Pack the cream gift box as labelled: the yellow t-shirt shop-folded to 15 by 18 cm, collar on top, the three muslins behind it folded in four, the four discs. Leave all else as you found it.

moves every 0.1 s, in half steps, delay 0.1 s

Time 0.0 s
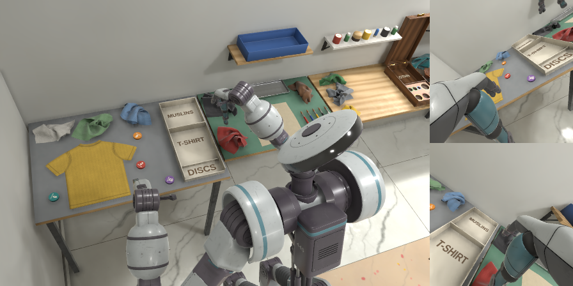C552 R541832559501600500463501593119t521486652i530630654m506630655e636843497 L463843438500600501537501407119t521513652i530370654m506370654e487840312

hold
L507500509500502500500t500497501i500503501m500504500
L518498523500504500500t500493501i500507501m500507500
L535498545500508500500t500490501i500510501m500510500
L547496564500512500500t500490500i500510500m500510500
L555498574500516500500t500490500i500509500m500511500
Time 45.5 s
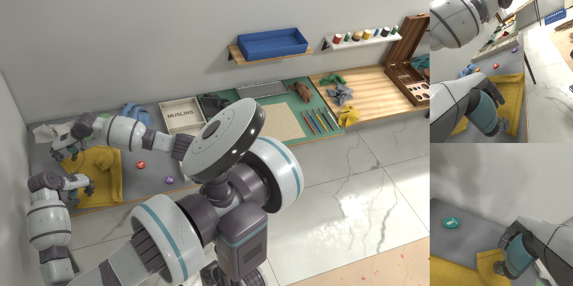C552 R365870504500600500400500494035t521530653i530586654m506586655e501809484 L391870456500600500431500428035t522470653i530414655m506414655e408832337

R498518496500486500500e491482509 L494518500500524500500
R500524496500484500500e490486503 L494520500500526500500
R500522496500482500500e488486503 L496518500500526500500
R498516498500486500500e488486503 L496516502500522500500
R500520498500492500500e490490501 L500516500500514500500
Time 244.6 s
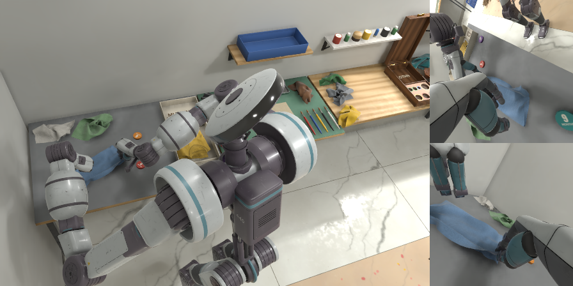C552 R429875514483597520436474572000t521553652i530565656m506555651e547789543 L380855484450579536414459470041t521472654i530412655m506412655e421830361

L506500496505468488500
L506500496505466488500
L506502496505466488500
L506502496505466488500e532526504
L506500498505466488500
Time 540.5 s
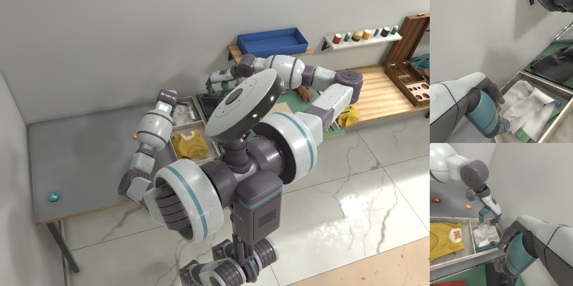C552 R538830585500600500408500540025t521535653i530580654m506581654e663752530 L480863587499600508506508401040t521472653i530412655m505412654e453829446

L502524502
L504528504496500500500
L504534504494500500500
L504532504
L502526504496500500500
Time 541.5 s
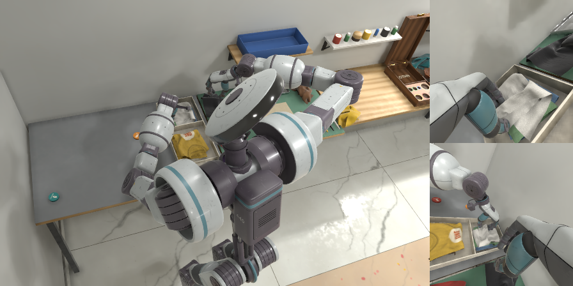C552 R538830585500600500408500540025t521535653i530580654m506581654e663752530 L482872588500600504506504400040t521472653i530412655m505412654e456829448

hold
Lt500496500i500504500m500503500
Lt500494500i500506500m500505500
Lm500505500
Lt500496500i500506500m500505500
Lt500497500i500506500m500505500
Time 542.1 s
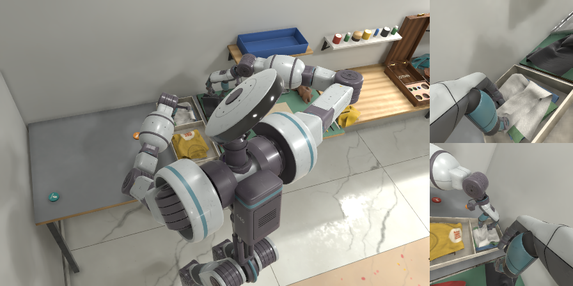C552 R538830585500600500408500540025t521535653i530580654m506581654e663752530 L482872588500600504506504400026t521466653i530419655m506418654e456829448

Lt500497500i500506500m500505500
Lt500497500i500506500m500505500
Lt500496500i500506500m500505500
Lt500496500i500506500m500505500
Lt500496500i500507500m500505500
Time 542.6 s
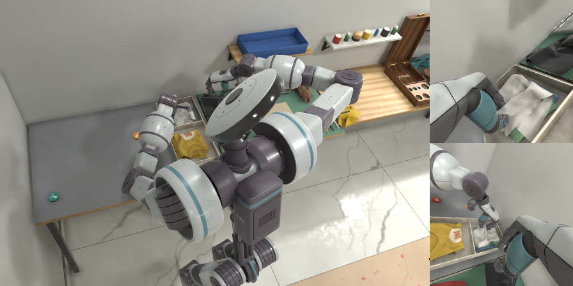C552 R538830585500600500408500540025t521535653i530580654m506581654e663752530 L481872588500600504506504400014t522461653i530428655m506426655e456829448

Lt500496500i500507500m500505500
Lt500496500i500507499m500505500
Lt500495500i500507499m500505500
Lt500495500i500506499m500505500
Lt500494500m500506500
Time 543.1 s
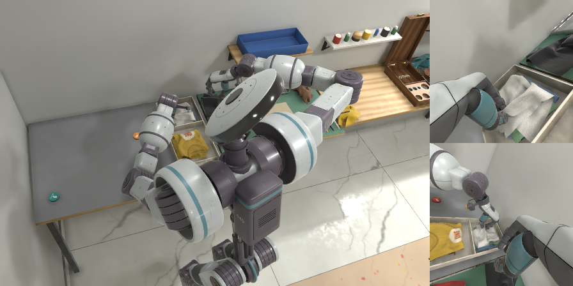C552 R538830585500600500408500540025t521535653i530580654m506581654e663752530 L481872588500600504506504400001t522456654i530436655m506433655e456829448

Lt500494500m500506500
Lt500496499m500502499
Lt501485495i499511496m501504497
Lt502473490i498518493m501508496
Lt504464485i498524489m501510495
hold
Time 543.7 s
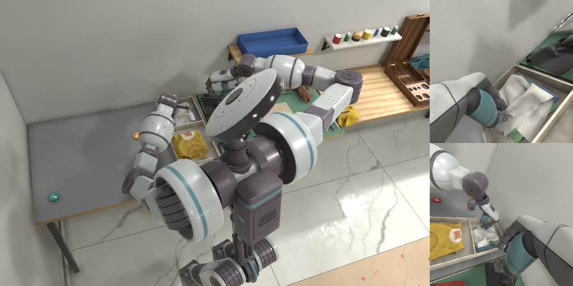C552 R538830585500600500408500540025t521535653i530580654m506581654e663752530 L482872588500600504506504400000t520454654i528436655m506440654e456829448

hold
hold
hold
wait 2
L500494498
L500488496
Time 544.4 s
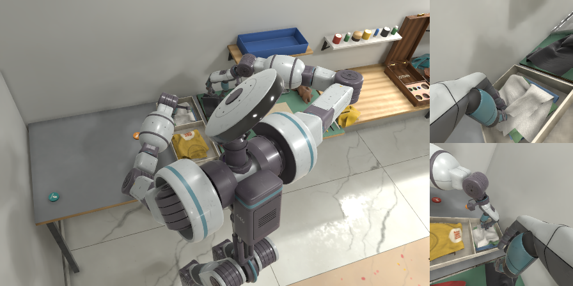C552 R538830585500600500408500540025t521535653i530580654m506581654e663752530 L482872587500600504506504400000t521453654i530436655m506440653e456829448

L500480496
L500476494
L501472492
L501472492
L500472494e488492501
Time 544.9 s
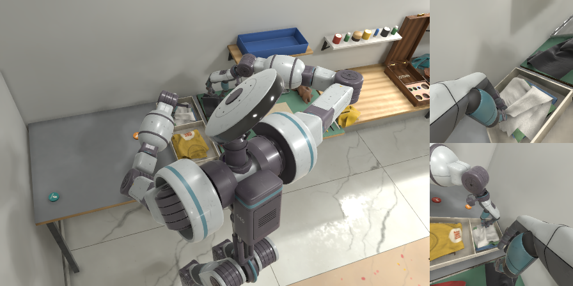C552 R538830585500600500408500540025t521535653i530580654m506581654e663752530 L482866586500600504506504400000t521453654i530436655m506440653e454829447

L500472494
L500476494
L502486494498500500500
hold
L500496500
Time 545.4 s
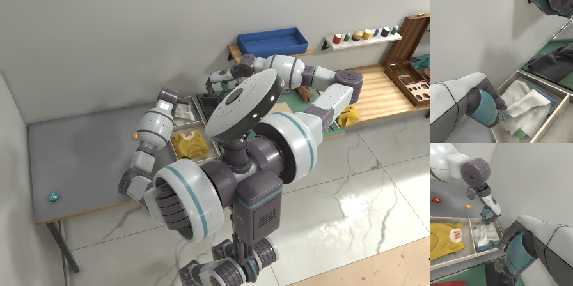C552 R538830585500600500408500540025t521535653i530580654m506581654e663752530 L482861584500600503506503400000t521453654i530436655m506440653e453828448

L500500500
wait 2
L504488500
L506472500502498500500
L512450501
L514440499502496500500
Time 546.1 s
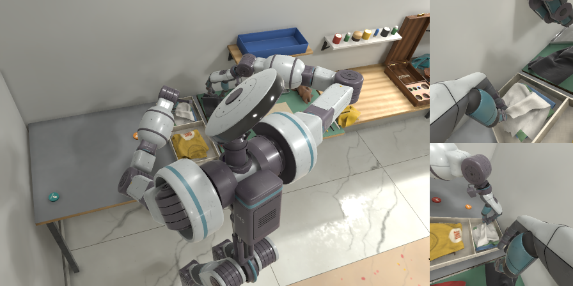C552 R538830585500600500408500540025t521535653i530580654m506581654e663752530 L483856584500600504507504400000t521453654i530436655m506440653e453827448

L514430501504496500500
L512432499504496500500
L508432499504496500500
L506432496504496500500
L502432496504498502500e487484513
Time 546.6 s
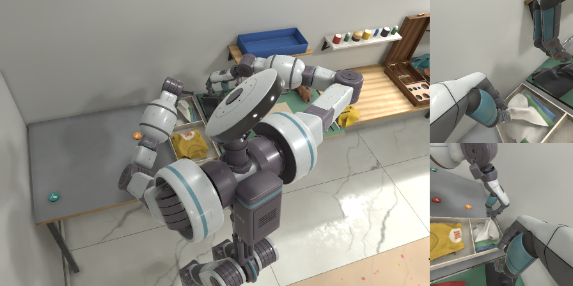C552 R538830585500600500408500540025t521535653i530580654m506581654e663752530 L486839584499600508510508401000t521453654i530436655m506440653e453825451

L502430496506498502500e485484511
L500430496506496500500e489484511
L502430494506496500500
L502432494506496500500
L502430496508496501500
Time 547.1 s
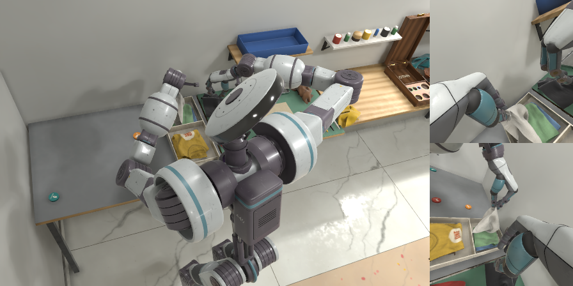C552 R538830585500600500408500540025t521535653i530580654m506581654e663752530 L486821583498599513513513402000t521453654i530436655m506440653e450821454

L500430496508496501500
L502430494508496503500e489478515
L502432494506496502500e465462517
L502432494506496502500e459456517
L499432492508496501500e471466514
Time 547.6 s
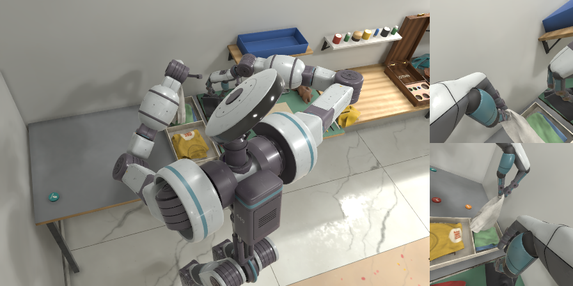C552 R538830585500600500408500540025t521535653i530580654m506581654e663752530 L486804582496598520516520403000t521453654i530436655m506440653e445814458

L499434490508496501500
L495436488508496501500
L491434485508496503500e471468508
L487434481508496503500e452454502
L481432481508496503500e454456503
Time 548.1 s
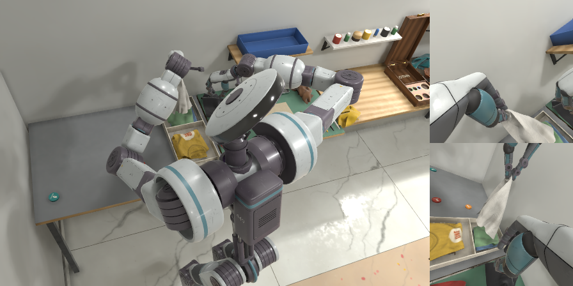C552 R538830585500600500408500540025t521535653i530580654m506581654e663752530 L485787579494596527519528406000t521453654i530436655m506440653e439806460

L482436479508496501500e462462501
L482440479508496501500e452456498
L485446483508496501500e456456497
L487462485
L493482491
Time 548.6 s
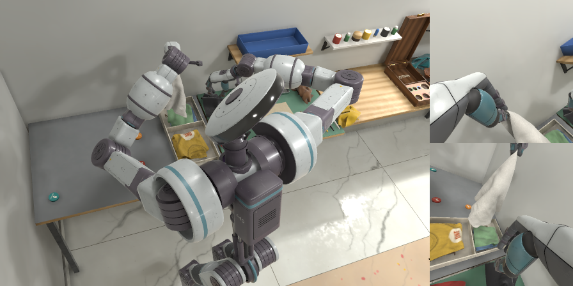C552 R538830585500600500408500540025t521535653i530580654m506581654e663752530 L481773574492594533522534408000t521453654i530436655m506440653e429797460

hold
hold
hold
hold
hold
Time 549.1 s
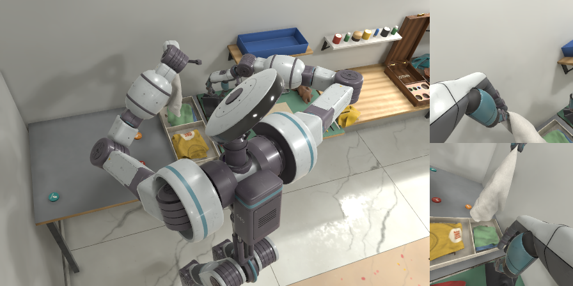C552 R538830585500600500408500540025t521535653i530580654m506581654e663752530 L480772574492594533522534408000t521453654i530436655m506440653e429797460

hold
hold
hold
hold
hold
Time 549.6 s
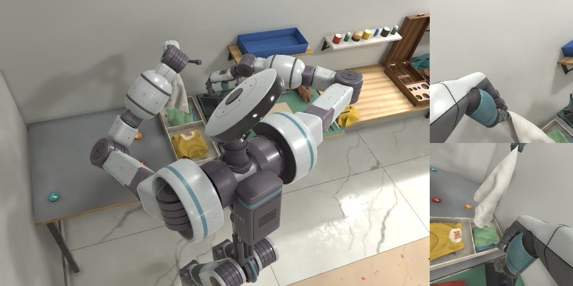C552 R538830585500600500408500540025t521535653i530580654m506581654e663752530 L480772574492594533522534408000t521453654i530436655m506440653e429797460

hold
hold
hold
hold
hold
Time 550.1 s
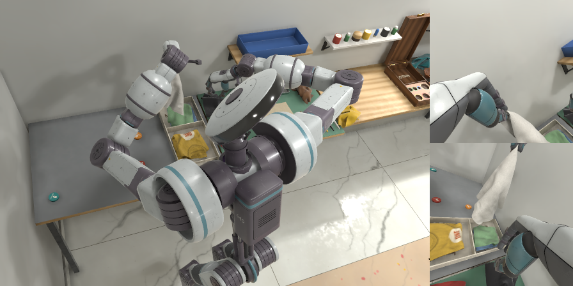C552 R538830585500600500408500540025t521535653i530580654m506581654e663752530 L480772574492594533522534408000t521453654i530436655m506440653e429797460

hold
hold
hold
hold
hold
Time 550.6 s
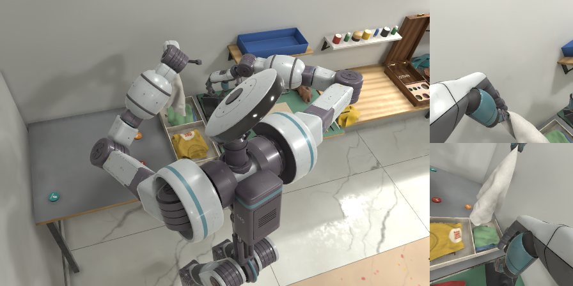C552 R538830585500600500408500540025t521535653i530580654m506581654e663752530 L480772574492594533522534408000t521453654i530436655m506440653e429797460

hold
hold
hold
hold
hold
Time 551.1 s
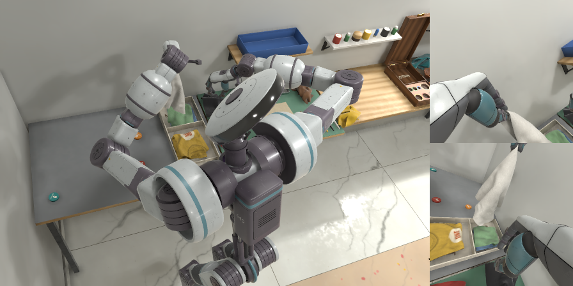C552 R538830585500600500408500540025t521535653i530580654m506581654e663752530 L480772574492594533522534408000t521453654i530436655m506440653e429797460

hold
hold
hold
hold
hold
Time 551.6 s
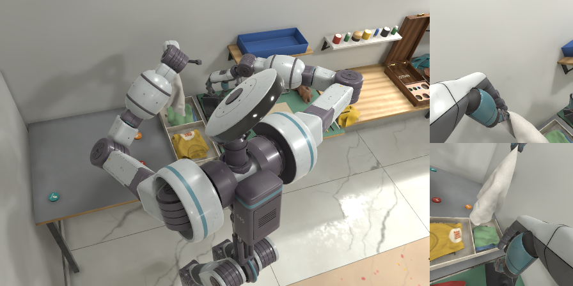C552 R538830585500600500408500540025t521535653i530580654m506581654e663752530 L480772574492594533522534408000t521453654i530436655m506440653e429797460

hold
hold
hold
hold
hold
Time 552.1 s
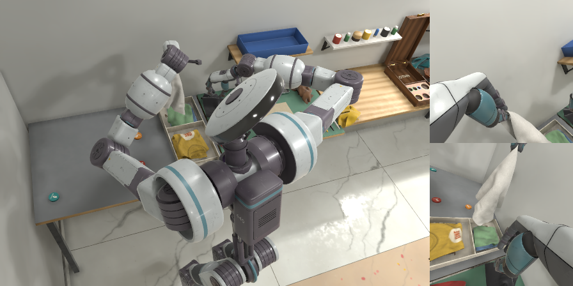C552 R538830585500600500408500540025t521535653i530580654m506581654e663752530 L480772574492594533522534408000t521453654i530436655m506440653e429797460

hold
hold
hold
hold
hold
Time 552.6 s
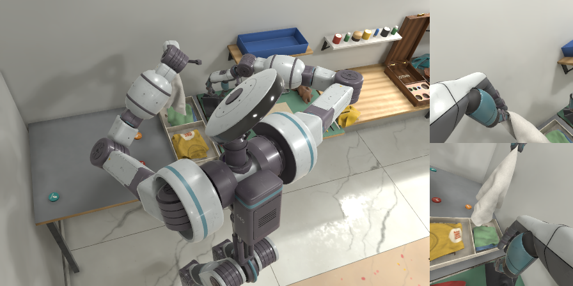C552 R538830585500600500408500540025t521535653i530580654m506581654e663752530 L480772574492594533522534408000t521453654i530436655m506440653e429797460

hold
hold
hold
hold
hold
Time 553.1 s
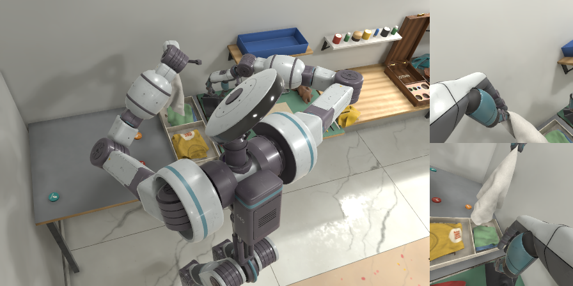C552 R538830585500600500408500540025t521535653i530580654m506581654e663752530 L480772574492594533522534408000t521453654i530436655m506440653e429797460

hold
hold
hold
hold
hold
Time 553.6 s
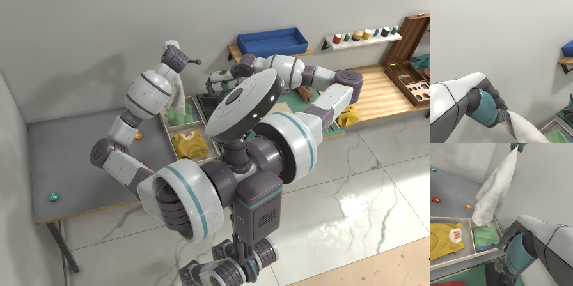C552 R538830585500600500408500540025t521535653i530580654m506581654e663752530 L480772574492594533522534408000t521453654i530436655m506440653e429797460

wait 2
R492498499498500502500t500497500i500503500m500503500 L492500495500506502500
R484494499494500502500 L481500489500512502500
R470490496490502503500m500502500 L467502482498522502500
R460488495488502505500 L458502477498528500500
R454490495487502507500 L452502474498532500500
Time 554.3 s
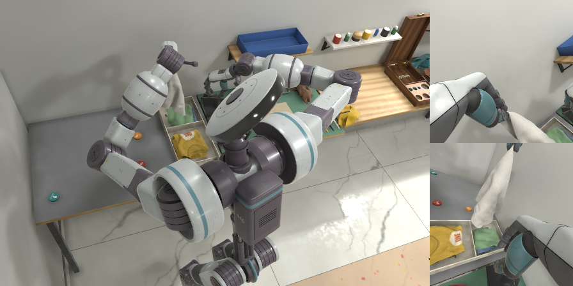C552 R534829584498600495409500541030t521533653i530583654m505583654e660753532 L476772571494594533511533406000t521453654i530436655m506440653e423797454

R452490494485502507500 L452502472496532500500
R452490494486502505500 L454502473496532502500
R450490494486502505500 L456502473496534502500
R448492492487502507500e464508523 L456504473496534500500
R444492492487502507500 L454504473496532500500
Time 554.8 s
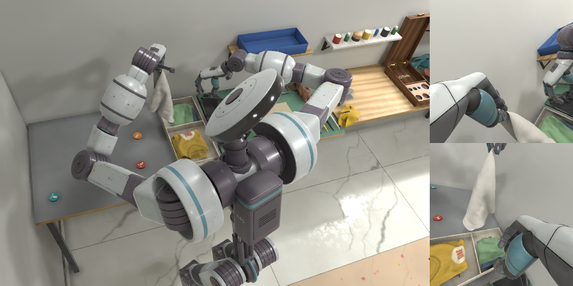C552 R521826582493598483409501542030t521533653i530583654m505583654e651757538 L465773564501595531484531406000t521453654i530436655m506440653e412796442

R442492492485502507500 L454504471498532500500
R440494492483502509500 L456504471498532502500
R438496491483504509500 L456506471498532502500
R434496491483504509500 L456506469498532502500
R432494491481504509500 L456508467498532502500
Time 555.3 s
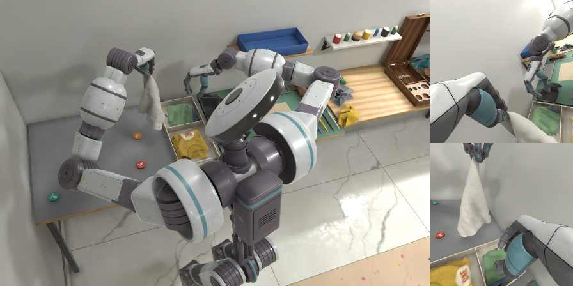C552 R504824579485594469410501544030t521533653i530583654m505583654e641761544 L454774556508596528456528415000t521453654i530437655m506440653e405794432

R428494491481502511500 L456508467498530502500
R427496489483502511500e446520520 L456510469498530502500
R427500489483502511500e446518520 L458512469498532502500
R425498488481504509500 L460512471498532502500e483486483
R427500489481504509500 L460512471496530504500e485486487
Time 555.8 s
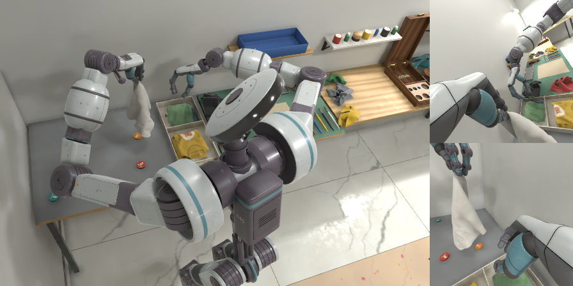C552 R488823577478587456411500546030t521533653i530583654m505583654e627767549 L444777549512596525436527428000t520453654i530437655m506440653e400793426

R427498489483504509500 L464508473498528504500
R429502487485504509500 L468508474498528502500
R429504485487504509500 L470512476498524502500
R429504487489504507500 L470508478498522502500
R429504487491502507500 L471508480500520502500
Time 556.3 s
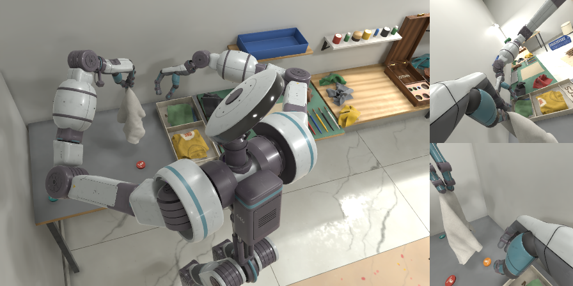C552 R469823573470578446412500548030t521533653i530583654m505583654e613773552 L436779542515597520420524444000t520453654i530437655m506440653e398791424

R429506487492502505500 L473508480500520502500
R429508487490504505500e443518506 L473510480500520502500
R429510487490504505500e444516504 L473510480500520502500
R429512487491504507500e444520502 L475510480500520502500
R429510487491504507500e442524498 L477508482500520502500
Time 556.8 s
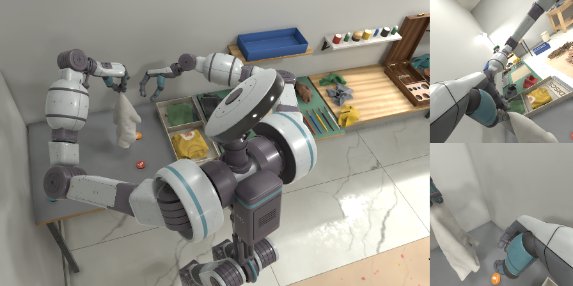C552 R451824569466572440414501550030t521533653i530583654m505583654e598779553 L429782537517597518411523460000t520453654i530437655m506440653e397789424

R431512485491504507500e442526496 L477508482500520502500
R431512485489504507500e440526494 L479508484500520502500
R429518485490504505500 L481508485500520502500
R431518485492504505500 L483508487500520502500
R443514488494502506500 L485506491500516502500
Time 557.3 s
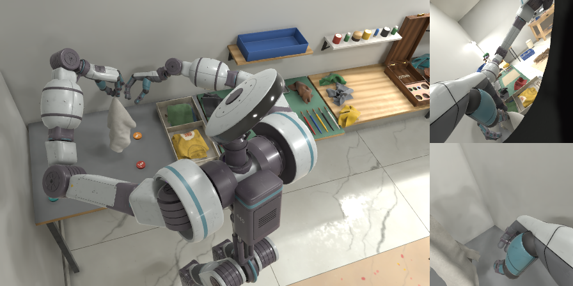C552 R431828565460564434415501553030t521533653i530583654m505583654e582785551 L423784532518597516405522477000t520453654i530437655m506440653e397788425

R459510491496502504500 L490506493500512502500
R478504496498502502500
hold
hold
hold
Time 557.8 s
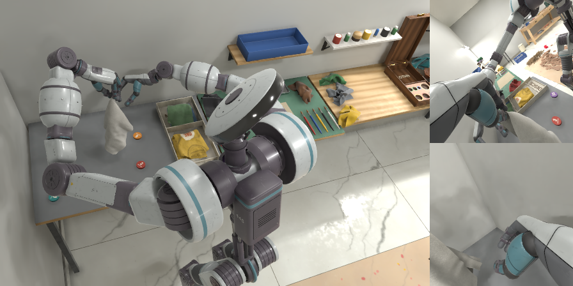C552 R425829564458562433415500553030t521533653i530583654m505583654e577787550 L422785531518597515404521483000t520453654i530437655m506440653e397787426

hold
hold
hold
hold
hold
